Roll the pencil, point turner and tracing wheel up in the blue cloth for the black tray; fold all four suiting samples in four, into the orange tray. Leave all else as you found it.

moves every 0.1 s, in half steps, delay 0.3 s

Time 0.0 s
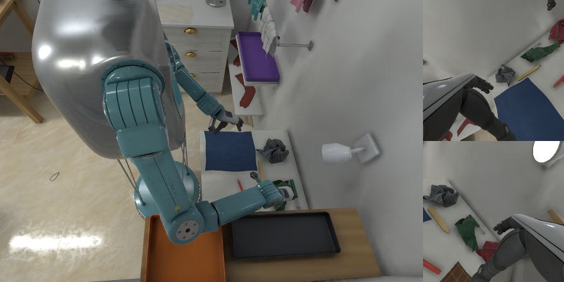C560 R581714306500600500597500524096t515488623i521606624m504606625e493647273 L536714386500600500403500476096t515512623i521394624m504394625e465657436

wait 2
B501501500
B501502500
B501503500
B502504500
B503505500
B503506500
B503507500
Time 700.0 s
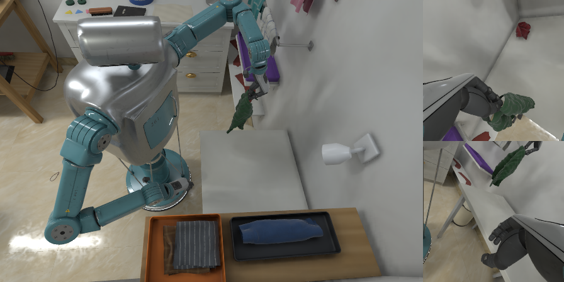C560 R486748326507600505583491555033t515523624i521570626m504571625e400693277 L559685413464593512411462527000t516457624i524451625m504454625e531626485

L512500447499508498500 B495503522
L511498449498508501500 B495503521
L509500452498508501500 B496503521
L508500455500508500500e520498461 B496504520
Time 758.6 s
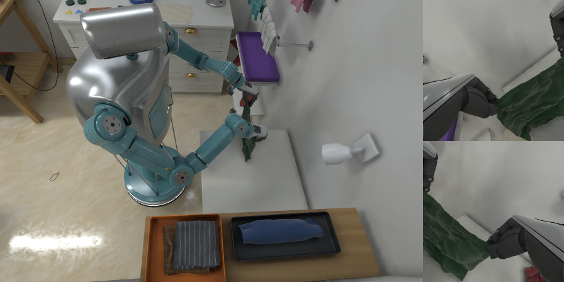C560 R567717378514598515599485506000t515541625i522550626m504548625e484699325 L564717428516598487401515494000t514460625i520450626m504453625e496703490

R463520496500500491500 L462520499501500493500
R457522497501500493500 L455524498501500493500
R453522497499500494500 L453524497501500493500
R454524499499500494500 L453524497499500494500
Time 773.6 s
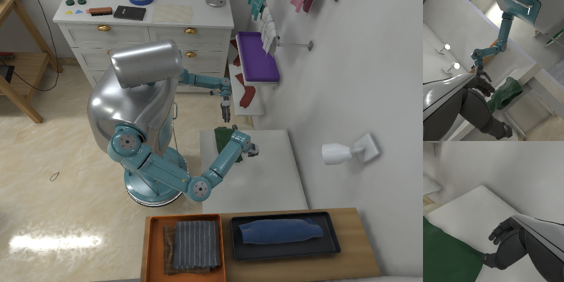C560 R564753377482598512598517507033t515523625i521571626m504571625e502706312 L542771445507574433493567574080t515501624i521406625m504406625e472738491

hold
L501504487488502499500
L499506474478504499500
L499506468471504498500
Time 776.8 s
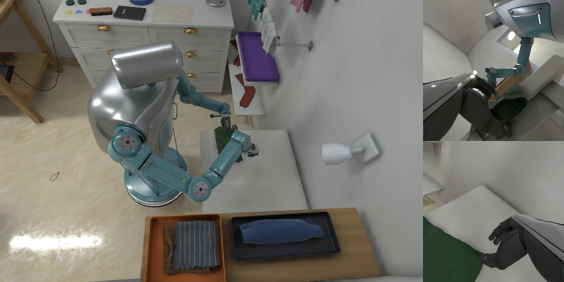C560 R564753377482598512598517507033t515523625i521571626m504571625e502706312 L542769421506524403499597524080t515501624i521406625m504406625e484745467

L500494509
L500492509503500501500
L501488506504500500500
L501484502506500499500
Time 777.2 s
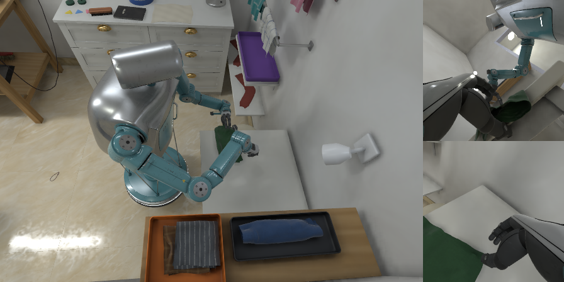C560 R564753377482598512598517507033t515523625i521571626m504571625e502706312 L542767424506525403499597525080t515501624i521406625m504406625e483745469

L500484500507500501500e485500515
L499482498507500501500
L499482498509500500500
L500482496513500501500
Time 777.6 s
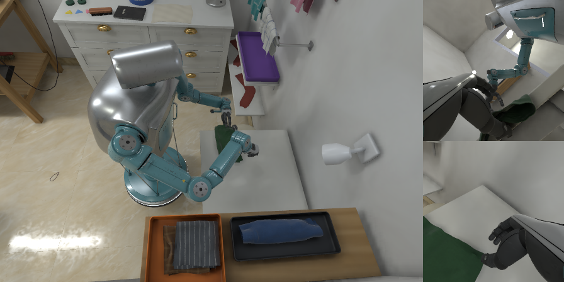C560 R564753377482598512598517507033t515523625i521571626m504571625e502706312 L542764424506529405498596529080t515501624i521406625m504406625e480745471

L502482495513500501500
L499484494512500501500
L500490496507500501500
hold
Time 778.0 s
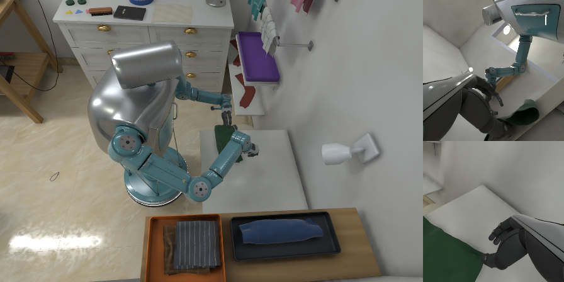C560 R564753377482598512598517507033t515523625i521571626m504571625e502706312 L542760424506539408498592539080t515501624i521406625m504406625e477745474

L500500500
hold
Lt500497500i500503500m500503500
L500502500502500499500t500495500i500505500m500505500
L501504502i500505500
L499504503504500500500t500495500i500505500m500505500
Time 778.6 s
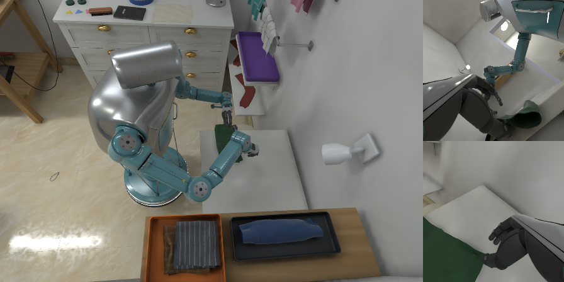C560 R564753377482598512598517507033t515523625i521571626m504571625e502706312 L542760423506541409498591541077t515499624i521407625m504407625e475745475

L499504503t500495500i500505500m500505500
L499504503503500501500t500495500i500505500m500505500
L501506502503500501500t500496500i500505500m500505500
L501506502504500500500t500496500i500505500m500505500
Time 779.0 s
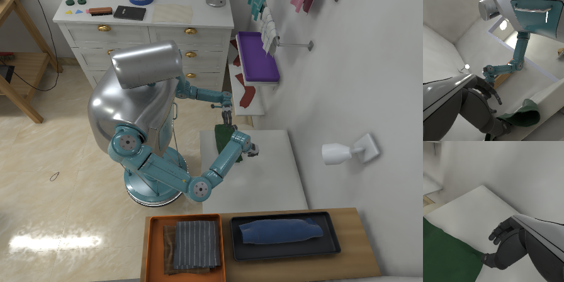C560 R564753377482598512598517507033t515523625i521571626m504571625e502706312 L542760424506543410498590543066t515494624i521413625m504413625e475744475

L501504502t500496500i500505500m500505500
L499504503502500499500t500496500i500505500m500505500
L499506503503500501500t500496500i500505500m500505500
L501506502504500500500t500496500i500505500m500505500
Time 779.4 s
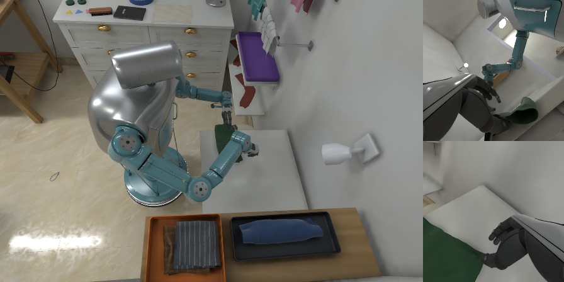C560 R564753377482598512598517507033t515523625i521571626m504571625e502706312 L542762424506545411497589545056t515489624i521419625m504419625e475744476

L501504502t500496500i500505500m500505500
L501504502504500498500t500496500i500505500m500505500
L499504503504500500500t500496500i500505500m500505500
L498504501t500496500i500505500m500505500
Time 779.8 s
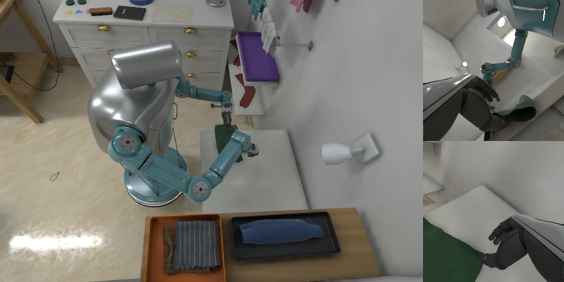C560 R564753377482598512598517507033t515523625i521571626m504571625e502706312 L542763425506547412497588547045t515485624i521425625m504425625e475744476

L500504500503500501500t500496500i500505500m500505500
L501506502t500495500i500505500m500505500
L501504502503500501500t500495500i500505500m500505500
L499504503504500500500t500495500i500505500m500505500
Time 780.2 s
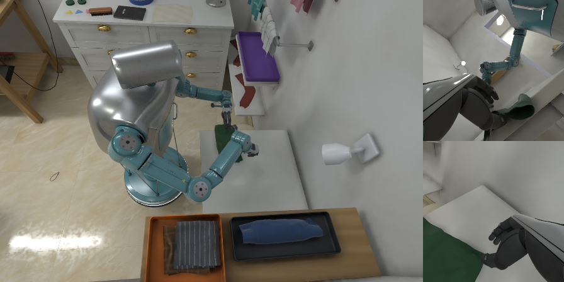C560 R564753377482598512598517507033t515523625i521571626m504571625e502706312 L542764425505549413497587549034t515480624i521431625m504431625e475744477

L499504503t500495500i500505500m500505500
L501506502503500501500t500495500i500505500m500505500
L501506502503500501500t500495500i500505500m500505500
L501504502504500498500t500495500i500505500m500505500
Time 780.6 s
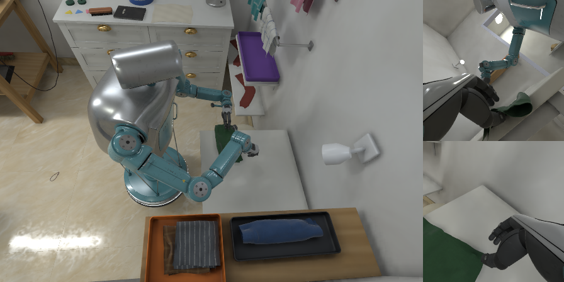C560 R564753377482598512598517507033t515523625i521571626m504571625e502706312 L542765425505551414497586551023t515475624i521437625m504437625e475744477

L499504503504500498500t500495500i500505500m500505500
L501504502504500500500t500495500i500506500m500505500
L501506502t500495500i500506500m500506500
L501506502503500501500t500495500i500506500m500506500
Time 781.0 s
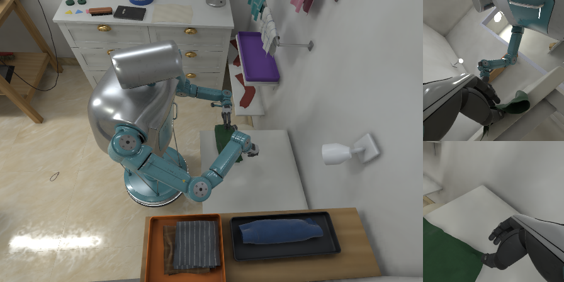C560 R564753377482598512598517507033t515523625i521571626m504571625e502706312 L542766426505553415497585553011t515469625i521443626m504443626e475744478

L499506503503500501500t500495500i500506499m500506500
L499504503504500500500t500494500i500505499m500506500
Lt500494500i500504499
L500502500t500496499m500503499
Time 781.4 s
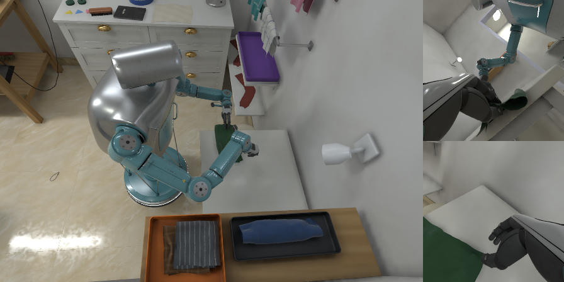C560 R564753377482598512598517507033t515523625i521571626m504571625e502706312 L542767426505555416497584555000t515464625i521449626m504449626e475743478

Lt501488496i499507497m501505497
Lt501482493i498512495m501506496
Lt502478492i498514494m501507496
hold
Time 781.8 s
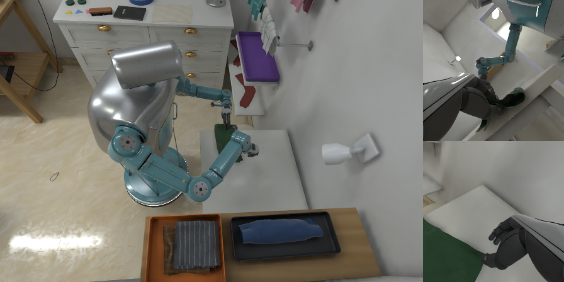C560 R564753377482598512598517507033t515523625i521571626m504571625e502706312 L542768427505556417497583556000t515464626i521451625m504452626e475743479

hold
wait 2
L500480496513500501500
L500462491527500501500
L500452489534500503500
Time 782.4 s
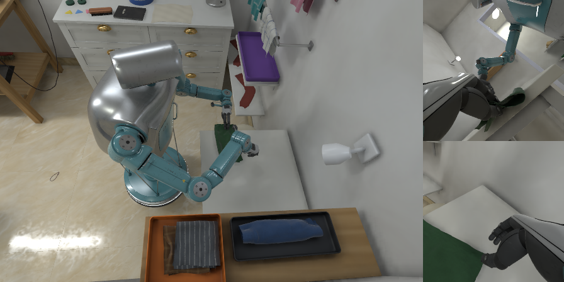C560 R564753377482598512598517507033t515523625i521571626m504571625e502706312 L542768426505556417497583556000t514464625i520451625m505453626e475743479

L501450488534500503500
L502444484531500502500
L502438479531500502500
L500434476531498502500
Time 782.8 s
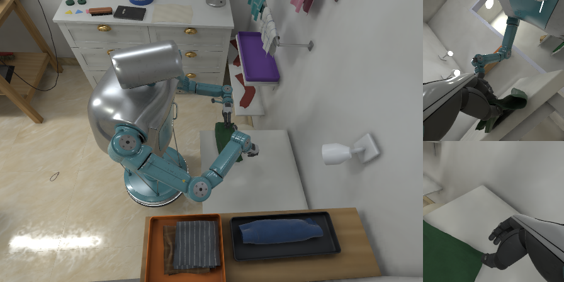C560 R564753377482598512598517507033t515523625i521571626m504571625e502706312 L542760425504571429496571571000t514464625i520451625m505453626e474741485

L502434475531498502500
L500434476529500502500
L501436478529500502500
L501438478523500503500
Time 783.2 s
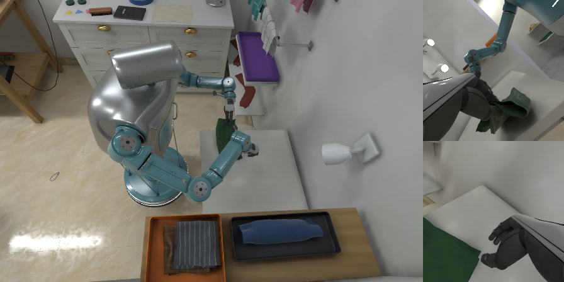C560 R564753377482598512598517507033t515523625i521571626m504571625e502706312 L543746421504587451494549587000t514464625i520451625m505453625e480736491

L501442478519500503500
L501444478514500502500
L501444478513500501500
L501444478513500501500
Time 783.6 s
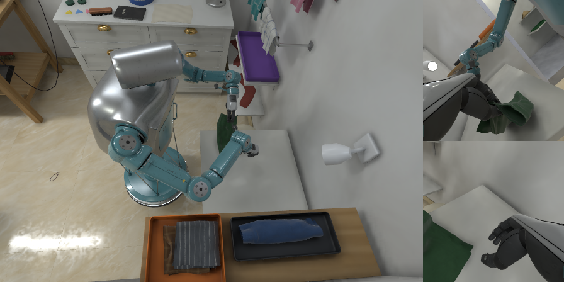C560 R564753377482598512598517507033t515523625i521571626m504571625e502706312 L543734417502595467494533594000t514464625i520452625m505453625e494730493

L502444479513500501500
L502448486510500502500
L502452495507500501500
L500452500
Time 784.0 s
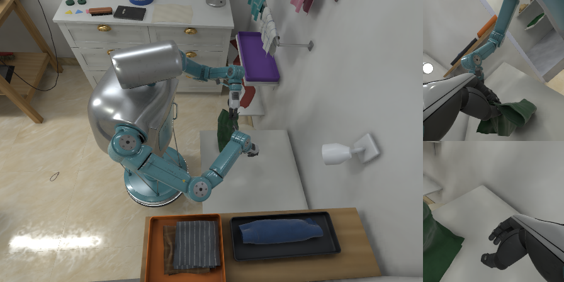C560 R564753377482598512598517507033t515523625i521571626m504571625e502706312 L543723413502597476494524597000t514464625i520452625m505453625e508724489

L500452500502500499500
L500452500503502501500
L499456498503502501500
L499472498
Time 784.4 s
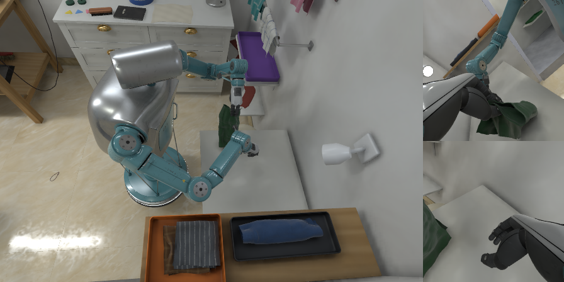C560 R564753377482598512598517507033t515523625i521571626m504571625e502706312 L543713412501598481493519598000t514464626i520452625m505453625e516718487

hold
hold
hold
hold
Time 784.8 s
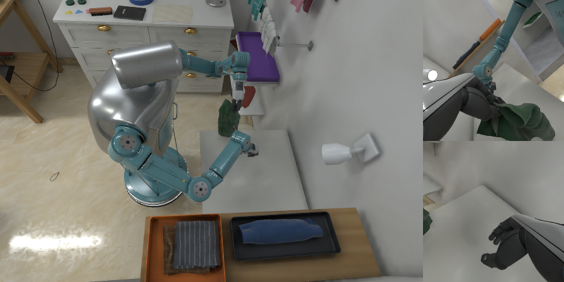C560 R564753377482598512598517507033t515523625i521571626m504571625e502706312 L543706412501598483494517598000t514464626i520452625m505453625e520714486

hold
hold
hold
hold
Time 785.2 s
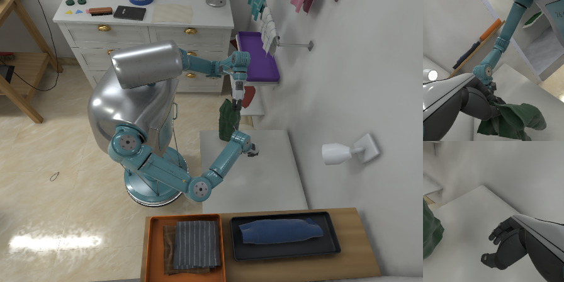C560 R564753377482598512598517507033t515523625i521571626m504571625e502706312 L543706412501598482494518598000t514464626i520452625m505453625e520715486

hold
R500496500 L500496500
R500490500e493498505 L500490500e498488501
R500482500e489494509 L498482501e495476504
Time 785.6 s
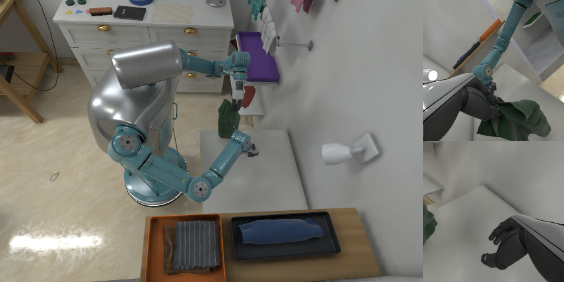C560 R564753377482598512598517507033t515523625i521571626m504571625e502706312 L543706412501598482494518598000t514464626i520452625m505453625e520715486

R498474501e487484510 L498476501e492466508
R498470501e487476510 L498470501e492460508
R500462500e487468510 L500464500e491454508
R500458500e486464513 L500458500e492450506
